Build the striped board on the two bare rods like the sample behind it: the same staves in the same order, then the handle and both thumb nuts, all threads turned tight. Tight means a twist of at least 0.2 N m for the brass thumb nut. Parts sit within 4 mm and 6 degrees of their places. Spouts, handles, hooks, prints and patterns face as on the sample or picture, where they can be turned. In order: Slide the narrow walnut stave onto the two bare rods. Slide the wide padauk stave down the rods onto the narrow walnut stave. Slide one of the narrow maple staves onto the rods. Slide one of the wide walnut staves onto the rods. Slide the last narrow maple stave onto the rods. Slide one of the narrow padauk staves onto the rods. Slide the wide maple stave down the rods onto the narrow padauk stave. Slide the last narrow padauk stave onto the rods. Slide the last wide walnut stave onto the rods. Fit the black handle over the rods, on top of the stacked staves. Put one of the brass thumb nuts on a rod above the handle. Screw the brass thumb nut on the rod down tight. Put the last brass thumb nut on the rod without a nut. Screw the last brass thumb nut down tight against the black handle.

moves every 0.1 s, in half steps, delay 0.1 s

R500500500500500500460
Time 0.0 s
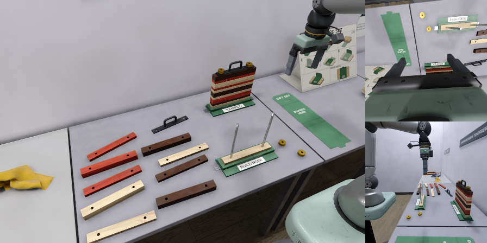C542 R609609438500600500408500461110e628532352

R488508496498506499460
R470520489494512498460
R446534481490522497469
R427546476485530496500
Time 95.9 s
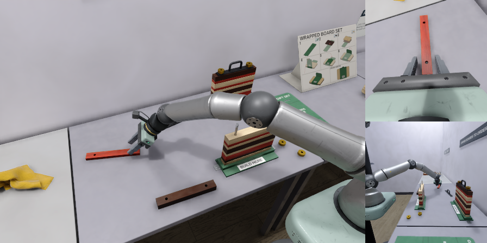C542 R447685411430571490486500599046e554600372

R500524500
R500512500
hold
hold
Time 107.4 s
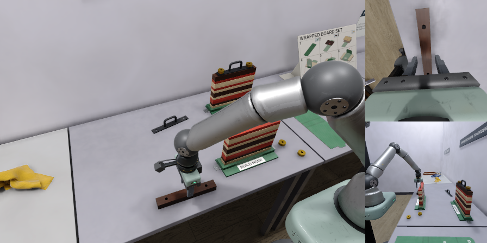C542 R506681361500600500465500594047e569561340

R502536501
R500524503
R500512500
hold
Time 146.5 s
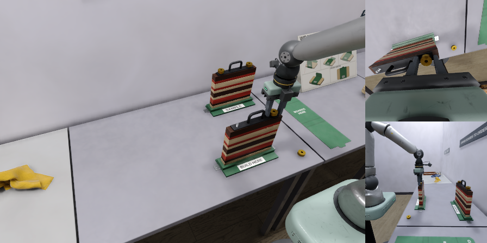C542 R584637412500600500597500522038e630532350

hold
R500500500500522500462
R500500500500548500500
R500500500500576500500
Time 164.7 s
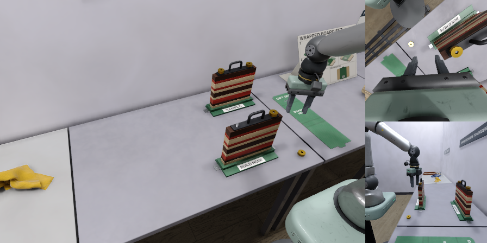C542 R606638413500600493400500501046e634531346

R535544498496440499500
R532544495497442497500
R531546494497442497500
R529548493497440497500
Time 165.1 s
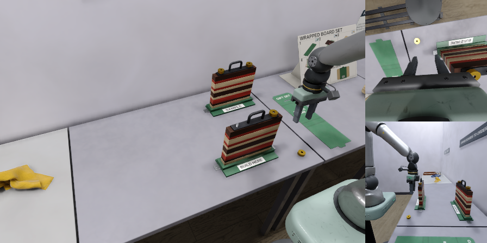C542 R613646412504600491408500462046e633532349

R529548493497440497500
R525548492497442497500
R523548493498442496500
R523550493497440495500
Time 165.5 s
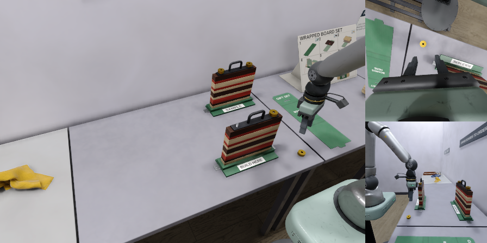C542 R620658410510599492438500422046e631533357

R522556495498442496500
R519560495500448497500
R514558496500464497500
R507550498500480497500
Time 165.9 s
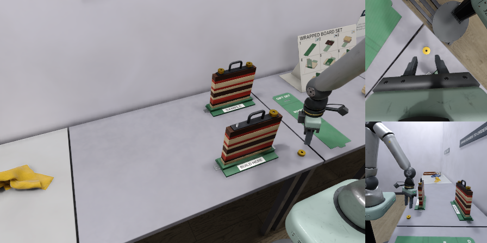C542 R625671409516599496475500403046e627536367

R503534500
R501514498500498500500
R500504500
hold
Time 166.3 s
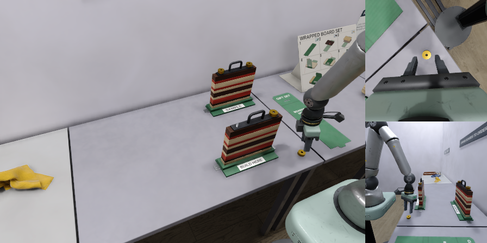C542 R625677409517599496481500402046e625538371

hold
hold
R500518500
R500536497
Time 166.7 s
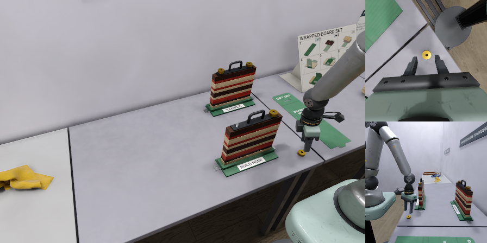C542 R625677409517599497481500402046e625538371

R498546499502500501500
R500546500
R501538498
R500524500
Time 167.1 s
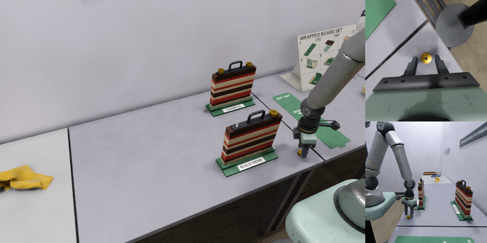C542 R625687409516599497480500402046e621543380

R500510500
hold
hold
R500500500500500500460
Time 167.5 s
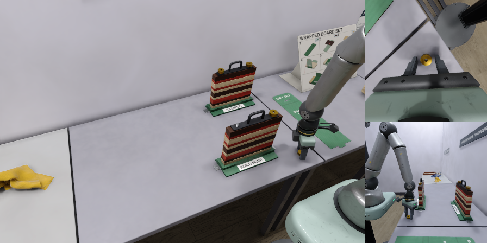C542 R625689409516599497480500402046e619545383

R500500500500500500460
R500500500500500500469
hold
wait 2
R498484499
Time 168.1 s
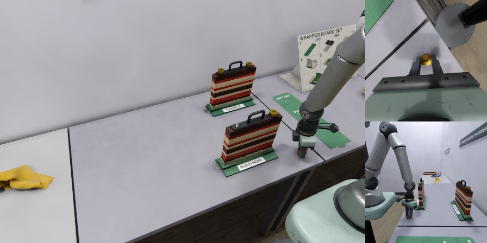C542 R625689409516599497480500402027e619545383

R498466499
R494442495500496500500
R487424494499490502500
R473412488500480503500
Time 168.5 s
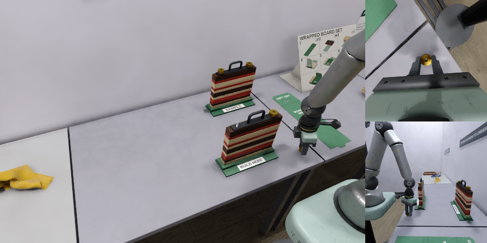C542 R624680408516599498483500401027e625538371

R461410484501472506500
R448414475499464507500
R438422472498456509500
R428430472499452507500
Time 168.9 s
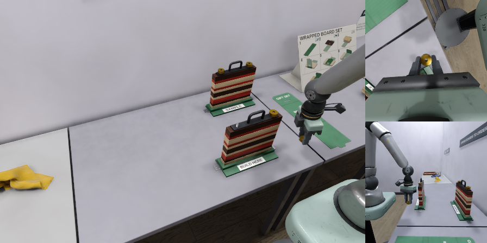C542 R614661404512599501507500400027e632532349

R422436472499450504500
R418444471497450503500
R413450470499452502500
R411452473500452500500
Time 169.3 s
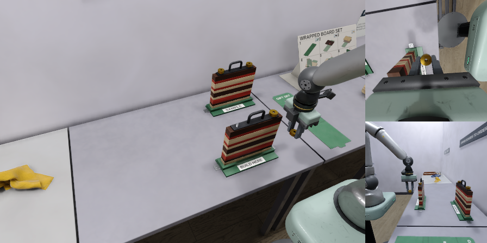C542 R600648398508600504539500408027e634531340

R409456475500450500500
R407460478500450500500
R406462480501450498500
R403464486504448498500
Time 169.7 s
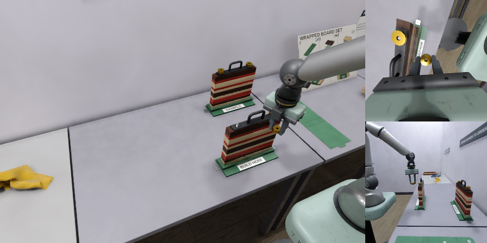C542 R577637392507600507574500433027e632531340

R404464491504446498500
R409464503505444497500
R420466515506444499500
R445474530504452501500
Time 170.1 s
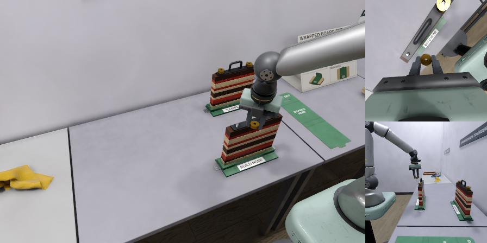C542 R556629391505599513595500469027e625532346

R468488539504460501500
R485516531503474500500
R493536518503486500500
R496534507502492501500
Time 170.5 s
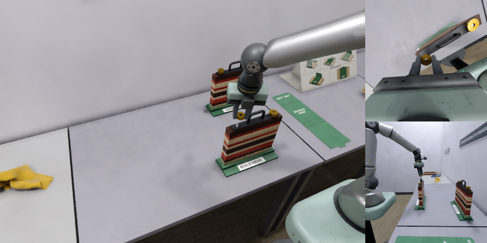C542 R550629397501599516600500495027e622533351

R499520502
R500508500
hold
hold
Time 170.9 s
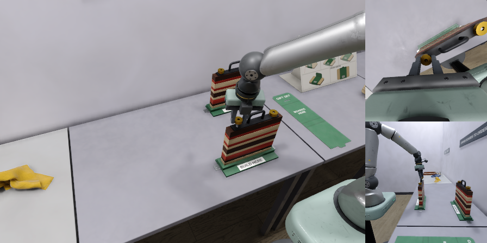C542 R549633398500599517600501497027e621534352

hold
R502502501
R502504501
R502508501
R500510500
R500510500
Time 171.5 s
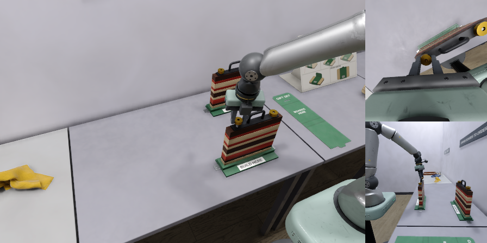C542 R550635398500599517600501497027e620534352

R500510500
hold
R500502500
R500500500500500500500
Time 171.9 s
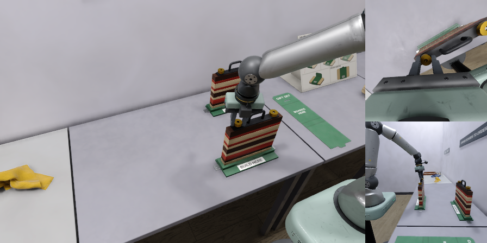C542 R549636398500599517600500497027e620534353

hold
R500500500500500500511
hold
hold
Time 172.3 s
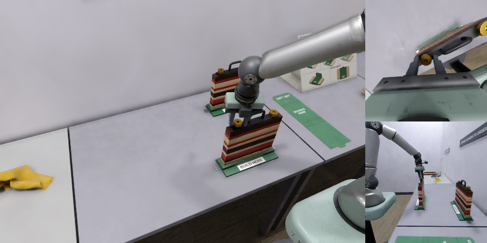C542 R549636398500599517600500497038e620534353

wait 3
R500502500490500500500
R498502499482500500500
R500504500479500501500
R501502498479500501500
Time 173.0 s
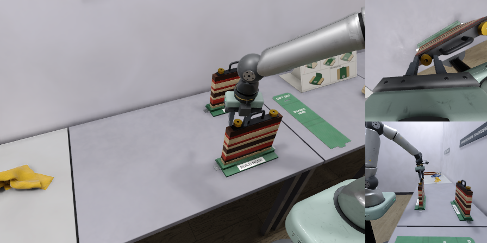C542 R549637398500600510600500497038e619535355

hold
R499500502494500501500
hold
hold
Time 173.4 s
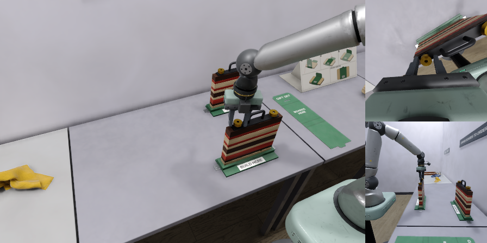C542 R549637398500600499600500497038e618535358

R501502498501522498462
R501500498501548498500
R500500500500574500500
R500500500500594500500
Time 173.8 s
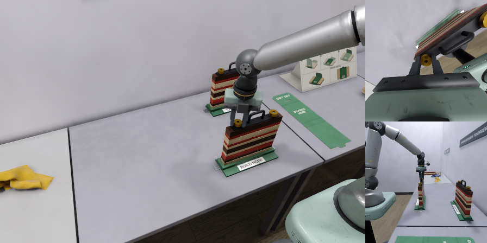C542 R549637398500600500598500479027e618535358

R500500500500604500500
R500500500500604500500
R500500500500604500500
R500500500500604500500
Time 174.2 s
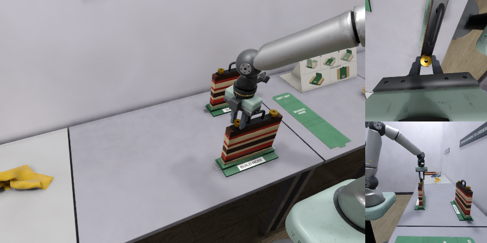C542 R549637398500600500549500413027e617535356

R500500500500606500500
R500500500500606500500
R500500500500604500500
R500500500500604500500
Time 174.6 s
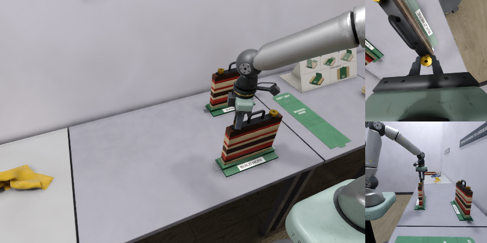C542 R549637398500600500471500404027e616535355

R500500500500604500500
R500500500500604500500
R500500500500604500500
R500500500500604500500
